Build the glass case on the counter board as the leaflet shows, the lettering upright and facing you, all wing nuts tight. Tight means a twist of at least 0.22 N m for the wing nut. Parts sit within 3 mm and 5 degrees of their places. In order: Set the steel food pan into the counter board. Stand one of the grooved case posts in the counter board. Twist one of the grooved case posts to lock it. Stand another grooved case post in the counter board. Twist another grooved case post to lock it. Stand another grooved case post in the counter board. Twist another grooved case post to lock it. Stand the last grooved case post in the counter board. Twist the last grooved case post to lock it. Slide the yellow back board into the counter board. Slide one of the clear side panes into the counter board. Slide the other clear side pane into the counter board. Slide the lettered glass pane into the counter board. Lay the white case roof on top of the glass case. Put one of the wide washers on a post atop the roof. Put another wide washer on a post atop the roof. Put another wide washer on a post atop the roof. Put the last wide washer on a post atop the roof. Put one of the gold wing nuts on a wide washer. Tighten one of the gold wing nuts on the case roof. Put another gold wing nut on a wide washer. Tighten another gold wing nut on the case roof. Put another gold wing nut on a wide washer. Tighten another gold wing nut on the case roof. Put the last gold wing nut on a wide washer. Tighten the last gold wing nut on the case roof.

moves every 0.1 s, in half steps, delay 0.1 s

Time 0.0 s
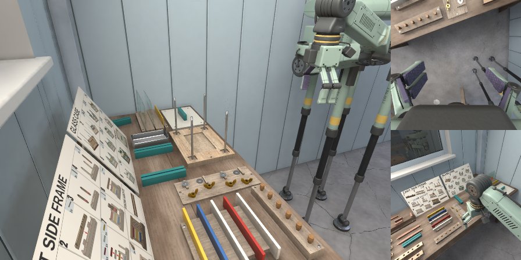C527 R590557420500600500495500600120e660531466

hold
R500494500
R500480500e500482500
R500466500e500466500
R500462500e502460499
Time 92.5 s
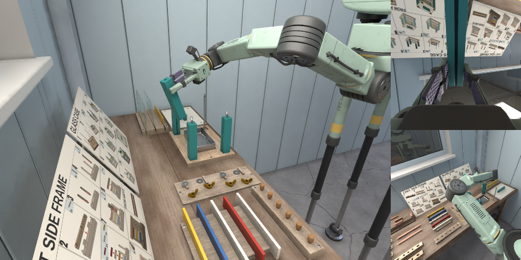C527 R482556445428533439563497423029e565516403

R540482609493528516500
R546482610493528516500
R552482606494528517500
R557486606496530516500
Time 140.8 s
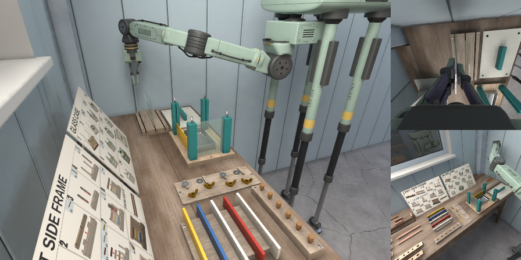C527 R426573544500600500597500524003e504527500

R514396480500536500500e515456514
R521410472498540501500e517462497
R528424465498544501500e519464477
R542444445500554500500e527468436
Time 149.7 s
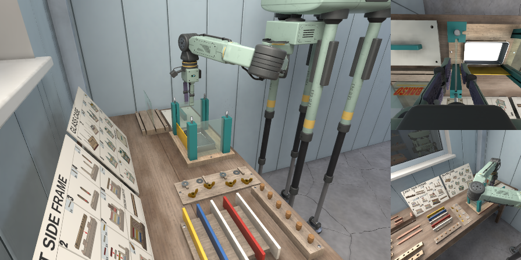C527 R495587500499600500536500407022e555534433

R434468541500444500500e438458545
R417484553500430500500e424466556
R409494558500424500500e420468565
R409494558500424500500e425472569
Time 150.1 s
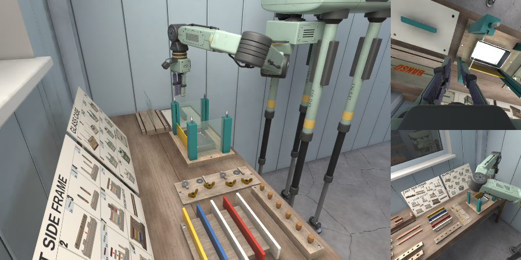C527 R482580508500600500567500426022e543526442

R409494558501422502500e426490568
R409492558501422502500e424514568
R410496557501424502500e428514572
R410496557499424503500e436500581
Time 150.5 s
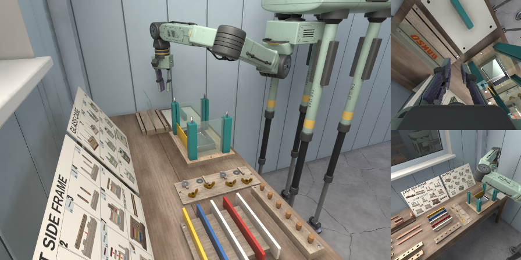C527 R463578520501600500596499473022e527524456

R410496557498424501500e442496587
R421502551498432501500e451502582
R447518533499454503500e469510550
R476532514499478503500e487516517
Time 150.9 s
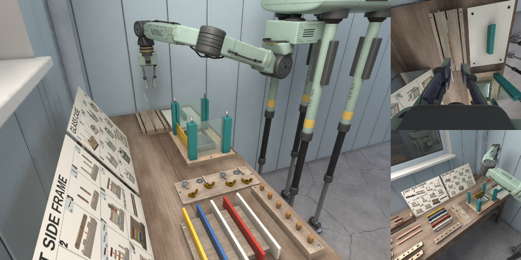C527 R445578531501600500597499526022e514524474

R492526502e497510499
hold
hold
hold
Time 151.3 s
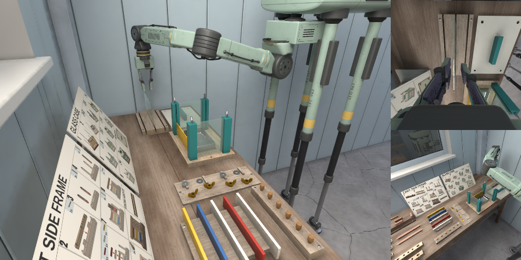C527 R442582533501600500594500535022e512526477

hold
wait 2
R500516500
R500534500
R499550498
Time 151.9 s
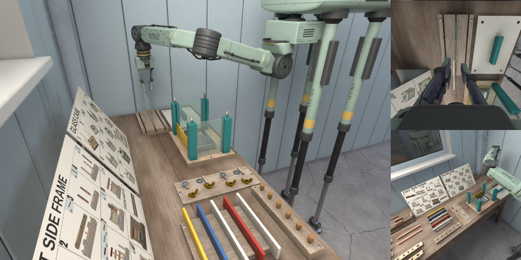C527 R442583533500600500594500535022e512526477

R500554500
R500544500e500516493
R500526500
R500510500
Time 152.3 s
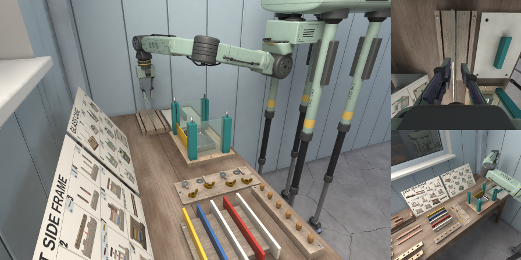C527 R442592533500600500594500535022e511531475

hold
hold
R500500500500500500478
hold
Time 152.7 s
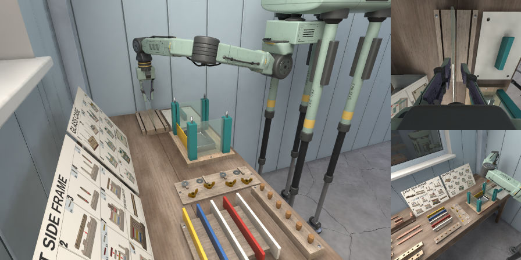C527 R442595533500600500594500535022e511532475

hold
hold
hold
hold
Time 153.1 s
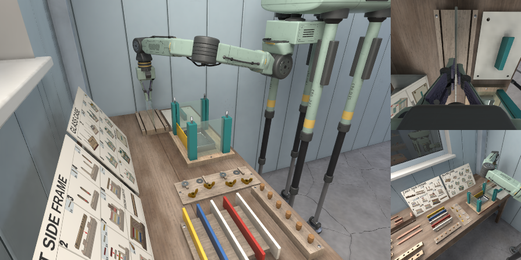C527 R442595533500600500594500535004e511532475

hold
hold
hold
hold
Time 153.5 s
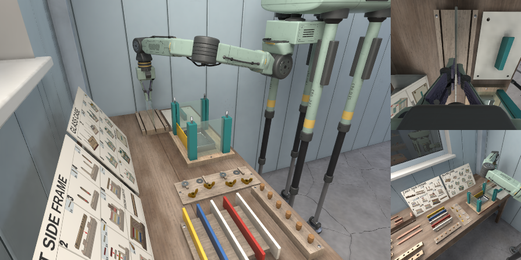C527 R442595533500600500594500535003e511532475

R500476500
R503448498
R515418489e518458492
R529400478e530446480
R540394470e538444471
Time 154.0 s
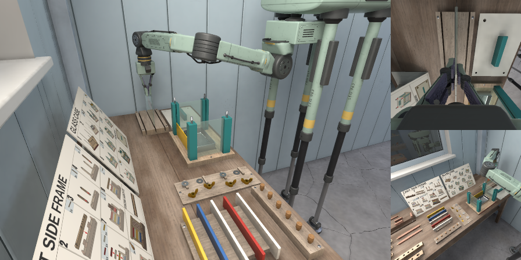C527 R443586532500600500594500535003e512527475

R543400466e538450471
R527402463e534454483
R511402463e526458497
R498402462e517462506
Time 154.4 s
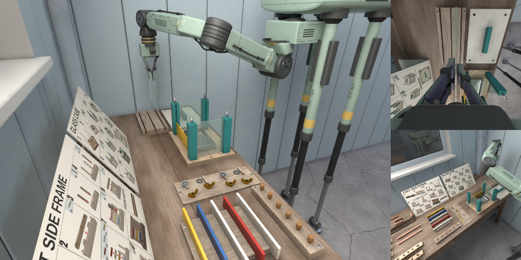C527 R450565526500600500594500535003e520517469

R495406459e516468507
R514428457e526472489
R543454459e533492462
R568472458e544504440
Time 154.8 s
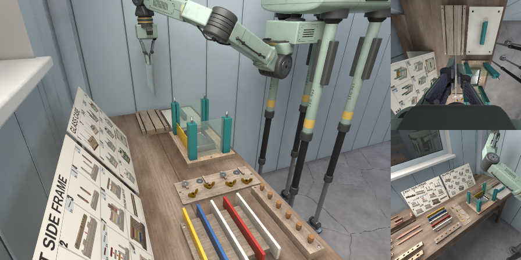C527 R451546517500600500594500535003e524510470

R581484460
R591494458
R600498458e576500432
R604498456e585500435
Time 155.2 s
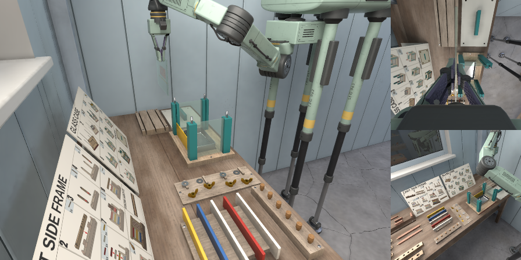C527 R467543509499600500594501535003e535510456

R603498454e585504439
R602500452e585510443
R603500447e591516445
R605498441e604512451
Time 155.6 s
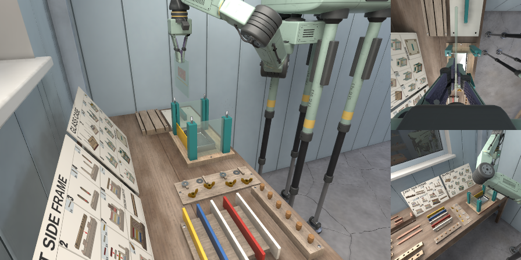C527 R489543499499600500594501535003e554511443

R604498437e612512458
R602500433e612522462
R594502438e599534468
R569510455e573530478
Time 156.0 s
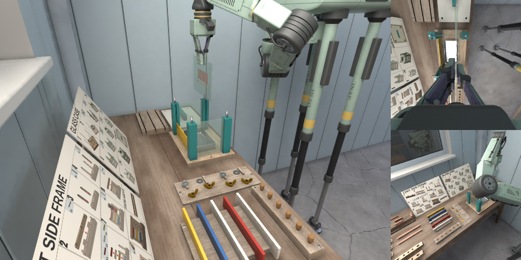C527 R511542487499600500594501535003e577514434

R543516470e557514490
R518512487e531500498
R505504497e512496500
hold
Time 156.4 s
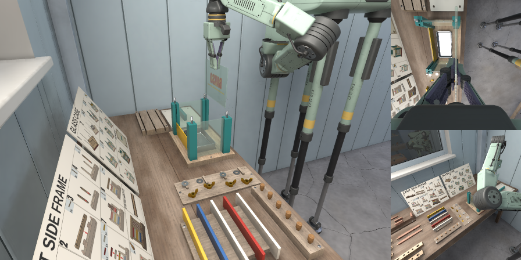C527 R521545480500600500594500535003e589518431

hold
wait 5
R500506500
R503516501
R503524501
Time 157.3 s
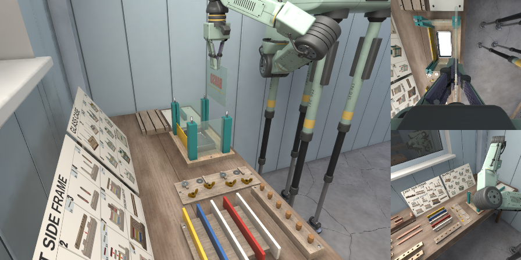C527 R521545480500600500594500535003e589518431

R500526500
R500524500
R500520500
R500512500
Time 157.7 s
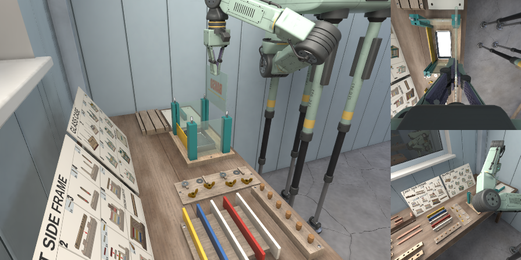C527 R521551480500600500594500535003e589521430

R500506500
R500504500
R500504500e505496501
hold
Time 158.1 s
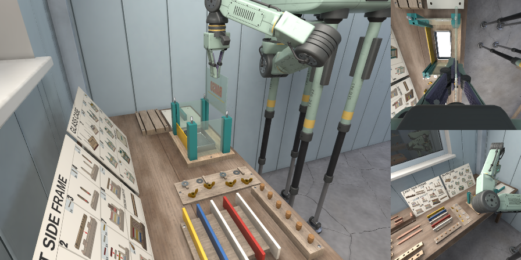C527 R521554480500600500594500535003e589523429

R501500502
hold
hold
hold
R500516500
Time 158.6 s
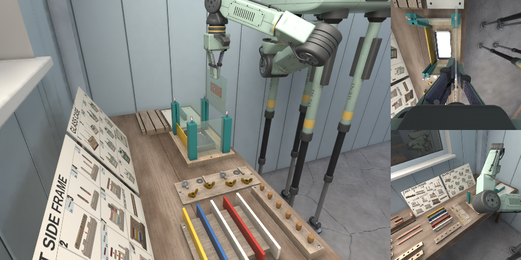C527 R521554480500600500594500535003e590522430

R500536500e516500500
R502560499e527494503
R502574499e521510497
R500584500e510530489
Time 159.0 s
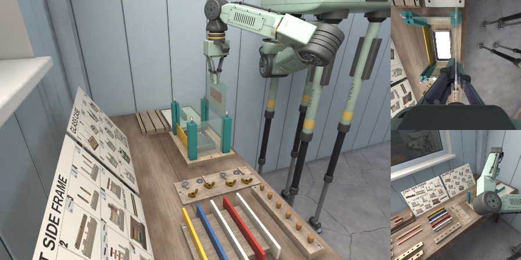C527 R521562480500600500594500535003e593522430

R500588500e502540487
R500588500e502540487
R501582502e501534490
R501562502
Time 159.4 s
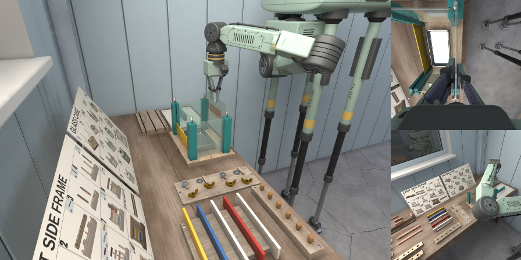C527 R521578480500600500594500535003e594530427

R501538502
R502520499
R502512499
hold
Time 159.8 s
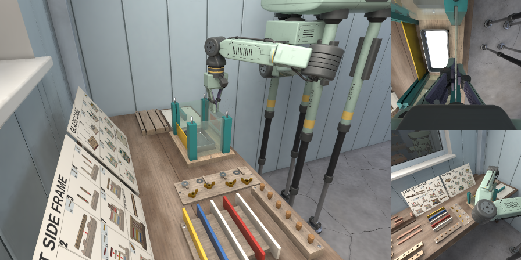C527 R521590480500600500594500535003e594534426

hold
R501504502500500500516
hold
hold
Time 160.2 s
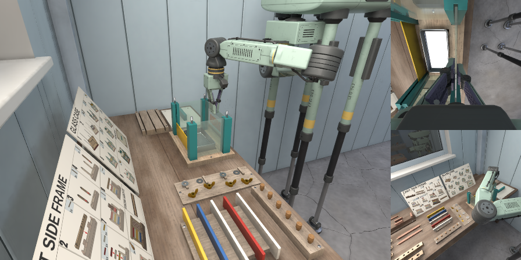C527 R521591480500600500594500535007e594534426

hold
hold
hold
hold
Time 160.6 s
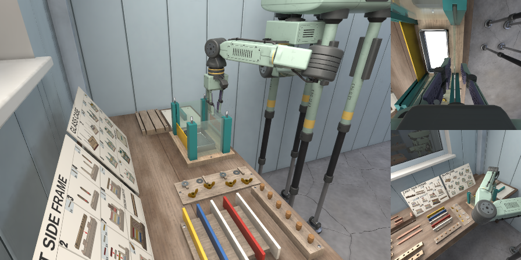C527 R521591480500600500594500535022e594535426

hold
R500478500
R498454504500500500518
R489434520e477460509
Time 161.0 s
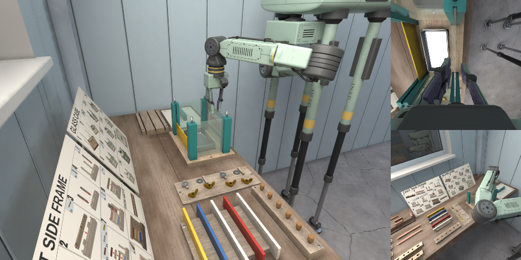C527 R521590480500600500594500535022e594534426

R476428542e451446515
R463434563e426442520
R456444579e409444527
R451454586e400454531
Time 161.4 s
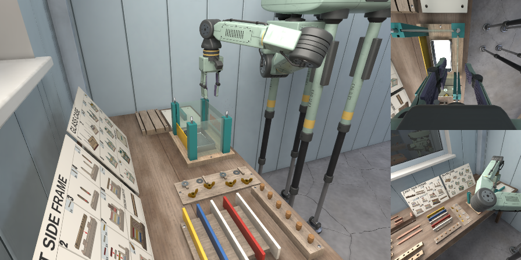C527 R516574490500600499594500535040e584524429

R449462592e385480532
R448476593e385492537
R448488593e384504542
R449502595e385512549
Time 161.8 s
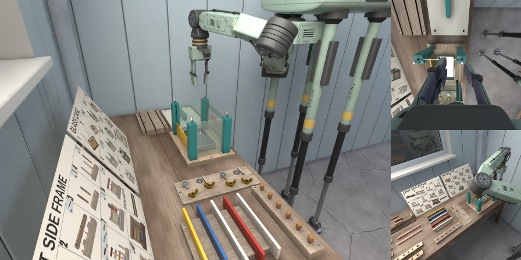C527 R506568506500600499594500535040e561518436

R448516593e398508552
R453534583e418502555
R457548578e428506551
R463562568e437516543
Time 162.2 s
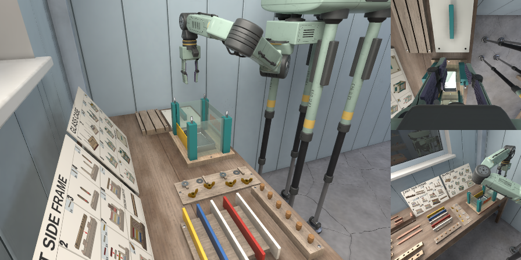C527 R494572527501600499594500535040e539519448

R467572559e444524539
R469582555e448532537
R468590553e447538540
R470594552e450542538
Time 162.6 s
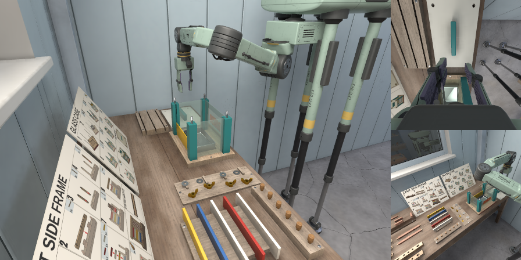C527 R487587540501600499594500535040e526523457

R473592548e455542538
R481578532e470538524
R491558512e484532509
R498532501e496518498
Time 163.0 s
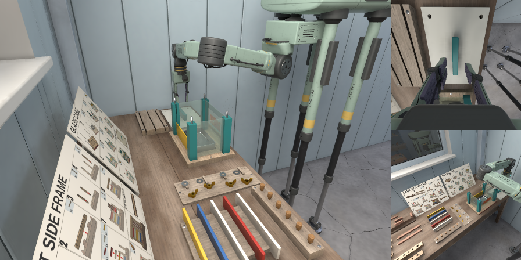C527 R482605549501600499594500535040e516531466

Re501504495
hold
hold
R500502500
hold
